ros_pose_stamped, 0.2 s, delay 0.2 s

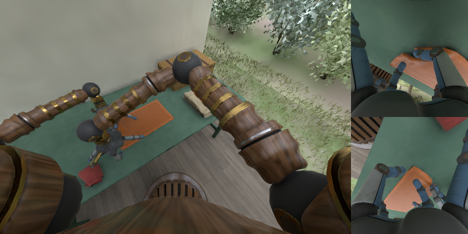R 328 329 891, 10 6 -99, 88 47 12, 36, tips 0 -28 179, 146 0 158, 0 28 179, -144 0 159. L 486 418 837, -36 -19 -91, 81 43 -41, 36, tips 0 28 179, 145 0 159, 0 -28 179, -146 0 157. Base. Head 0 56. Camera 107 6 1552, 55 0 -83, 1 -100 0
right_pose: {position: {x: 0.3284, y: 0.3288, z: 0.8914}, orientation: {x: 0.514, y: 0.856, z: 0.051, w: 0.030}}
right_gripper: {position: 0.0363}
right_thumb: {thumb_x: 0.0000, thumb_y: -0.0278, thumb_z: 0.1788}
right_index: {index_x: 0.1458, index_y: 0.0000, index_z: 0.1576}
right_middle: {middle_x: 0.0000, middle_y: 0.0281, middle_z: 0.1786}
right_ring: {ring_x: -0.1440, ring_y: 0.0001, ring_z: 0.1595}
left_pose: {position: {x: 0.4859, y: 0.4176, z: 0.8375}, orientation: {x: -0.504, y: -0.838, z: 0.179, w: 0.108}}
left_gripper: {position: 0.0359}
left_thumb: {thumb_x: 0.0000, thumb_y: 0.0278, thumb_z: 0.1789}
left_index: {index_x: 0.1450, index_y: -0.0001, index_z: 0.1586}
left_middle: {middle_x: 0.0003, middle_y: -0.0277, middle_z: 0.1788}
left_ring: {ring_x: -0.1460, ring_y: 0.0000, ring_z: 0.1574}
base: {forward: 0.0000, left: 0.0000, turn_left: 0.000}
head: {pan: 0.005, tilt: 0.979}

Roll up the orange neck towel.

right_pose: {position: {x: 0.3284, y: 0.3289, z: 0.8914}, orientation: {x: 0.514, y: 0.856, z: 0.051, w: 0.030}}
right_gripper: {position: 0.0362}
right_thumb: {thumb_x: 0.0000, thumb_y: -0.0273, thumb_z: 0.1788}
right_index: {index_x: 0.1450, index_y: 0.0000, index_z: 0.1584}
right_middle: {middle_x: 0.0000, middle_y: 0.0282, middle_z: 0.1786}
right_ring: {ring_x: -0.1461, ring_y: 0.0001, ring_z: 0.1579}
left_pose: {position: {x: 0.4870, y: 0.4222, z: 0.8290}, orientation: {x: -0.504, y: -0.838, z: 0.178, w: 0.108}}
left_gripper: {position: 0.0361}
left_thumb: {thumb_x: 0.0000, thumb_y: 0.0277, thumb_z: 0.1789}
left_index: {index_x: 0.1464, index_y: -0.0001, index_z: 0.1579}
left_middle: {middle_x: 0.0003, middle_y: -0.0281, middle_z: 0.1790}
left_ring: {ring_x: -0.1455, ring_y: 0.0000, ring_z: 0.1574}
base: {forward: 0.0000, left: 0.0002, turn_left: 0.000}
